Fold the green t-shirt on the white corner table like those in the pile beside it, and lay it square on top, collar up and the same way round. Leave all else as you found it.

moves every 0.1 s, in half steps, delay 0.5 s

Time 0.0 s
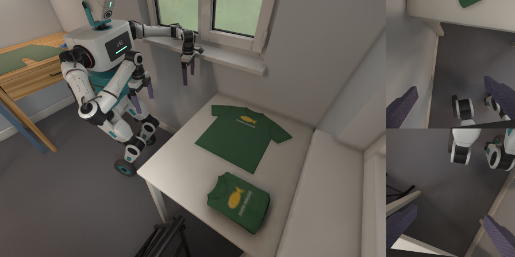C546 R434656446500600500531500595128e399619387 L493657514500600500469500405128e472605584

hold
R512484489498502496500e501478493
R531458474497502490500e497446481
R542440464496504489500e495426478
R543436463496504489500e495424482
R545438462495504487500e489426483
R545438462495504487500e488428486
R543438463493504488500e485430490
R545438462493504488500e485434494
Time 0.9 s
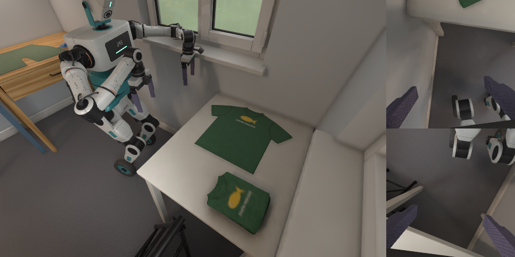C546 R440648441506600498533500594128e399609384 L493657514500600500469500405128e472605584

R545436462495504487500e485442497
R544436460495504487500e484444500
R545438462495504487500e483442502
R543438463495504487500
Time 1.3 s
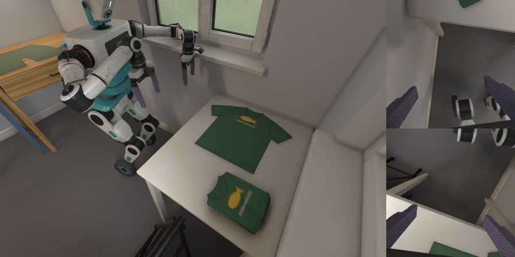C546 R451633432516598492537501593128e396593381 L493657514500600500469500405128e472605584

R543436463495504487500
R545436462495504487500
R545438462492504486500
R545438462492504486500
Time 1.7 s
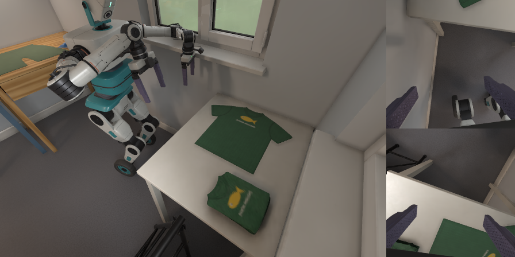C546 R459620424524597489539501592128e393580381 L493657514500600500469500405128e472605584

R544436460495504487500
R545436462495504487500
R543436463494504485500
R543436463494504485500
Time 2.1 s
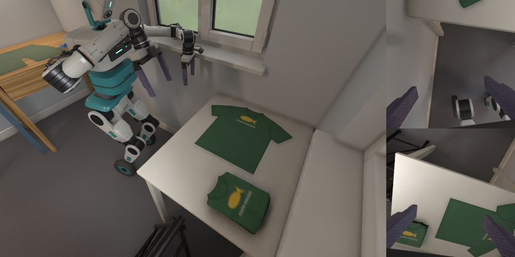C546 R470605414534593483542501591128e394575383 L493657514500600500469500405128e472605584

R532454471494504489500
R514480488
hold
hold
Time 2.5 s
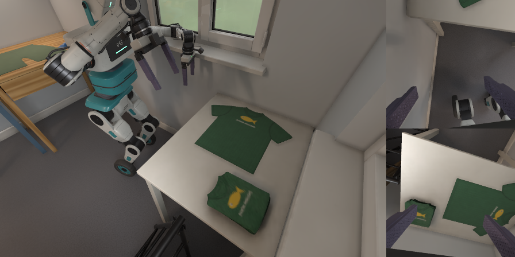C546 R479592407541589480544500590128e396570386 L493657514500600500469500405128e472605584

hold
B500500496
B501500486
B501500472
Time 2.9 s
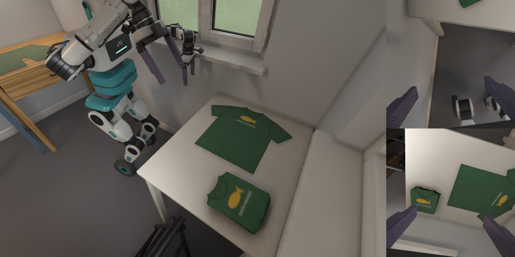C546 R483586403544587477546500589128e397567388 L493657514500600500469500405128e472605584

R498500496 L501500497 B502500458
B503500447
L499500498 B503500438
R499502498 L499500498 B503500432
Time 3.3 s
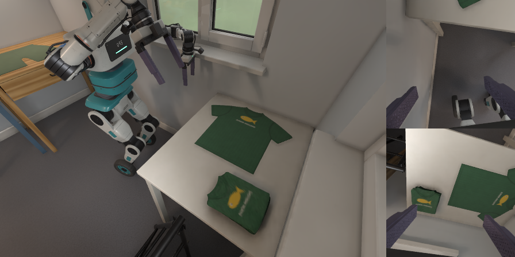C546 R481586401544587476547500588128e395568387 L494657512500600500467500406128e473605582

B503500428
B503499428
B503499431
B503500436
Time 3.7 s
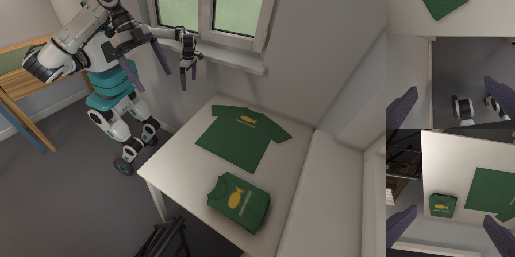C546 R460586381539587468563500578128e376568384 L493657488500600500450500413128e484605564

B503500444
B502500454
R503500501 B501500467
L501500502 B501500480
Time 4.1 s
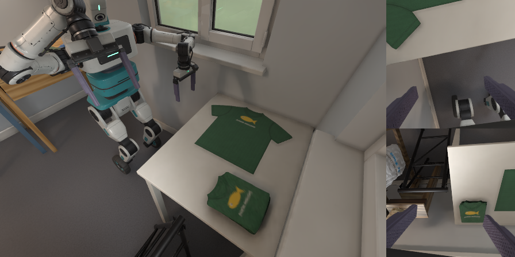C546 R434586365532587462577500564128e349568384 L487657463500600500435500424128e494605536

R504498503
hold
L501500502
R500500500
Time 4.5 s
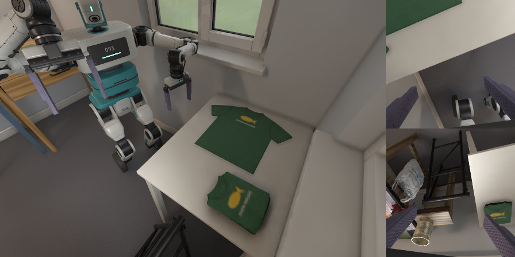C546 R413586356526587457585500553128e332568387 L480657446500600500424500435128e497605517

hold
hold
hold
R500494500e500494500 L500494500e500494500
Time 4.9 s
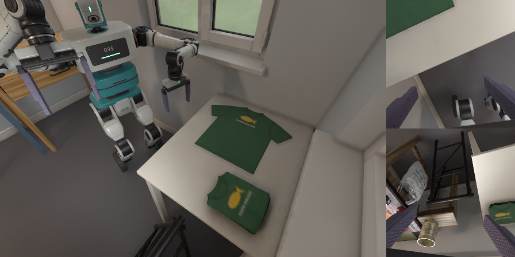C546 R412586356526587457586500552128e331568388 L479657445500600500423500436128e498605516

R500480500e500480500 L500480500e500480500
R500462500e500464500 L500462500e500464500
R498450501e501454502 L500452500e500454500
R500450500e503454501 L500450500e499454498
R500454500e503456501 L500454500e499456498
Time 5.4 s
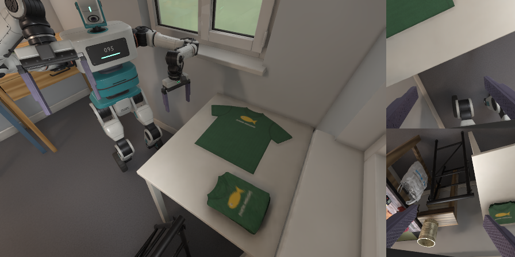C546 R412586356525587457586500551128e331567388 L479656445500600500423500436128e498605516

R500458500e500458500 L500458500e500458500
R500466500e497462499 L500466500e500462500
R500482500e496476497 L500482500e499476503
hold
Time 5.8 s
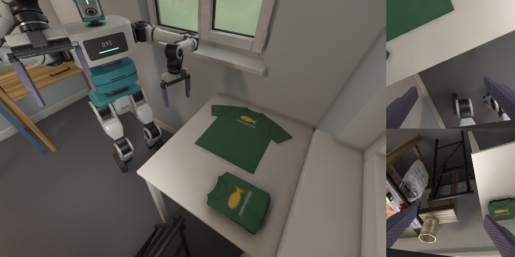C546 R412574356526587457586500551128e331558388 L479645445500600500423500436128e498595516

L500502500
hold
hold
hold
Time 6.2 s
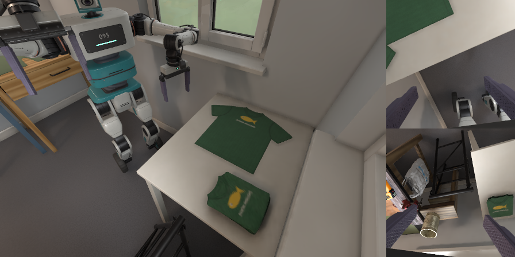C546 R412568356525587457586500552128e331550388 L479639445500600500423500436128e498587516

B501500495
B503500484
B506500469
R496502497 L498500496 B509500456
B512499445
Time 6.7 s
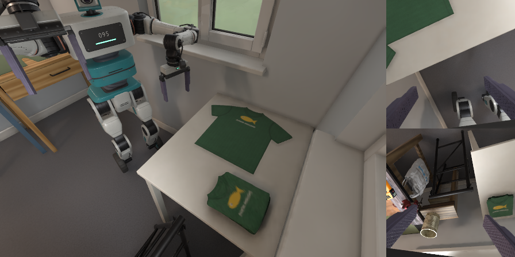C546 R412568356526587457586500551128e331550388 L479639445500600500423500436128e498588516

B514499436
B514499431
R498500501 B514499429
L498498501 B514499430
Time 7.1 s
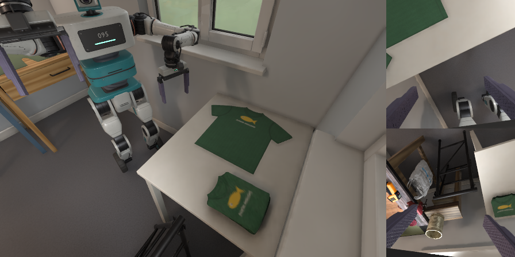C546 R403568352522587455589500546128e322550390 L476639436500600500419500441128e499588503

B514499434
B512499442
B510500452
R503498501 B507500464
